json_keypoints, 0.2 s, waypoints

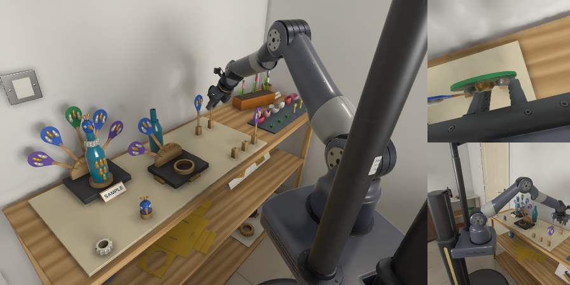R 766 106 123, 48 27 -83, 50 -87 0, 28. Base. Camera -302 481 625, 80 -29 -52, -33 -94 2
{"arm": {"points": [708.4, 73.3, 223.4, 753.9, 127.1, 123.3, 777.9, 85.6, 123.4]}, "base": [0.0, 0.0, 0.000]}

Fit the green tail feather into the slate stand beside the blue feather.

{"arm": {"points": [708.8, 73.1, 223.4, 760.9, 115.4, 123.4, 771.8, 96.7, 123.4]}, "base": [0.0, -0.2, 0.000]}
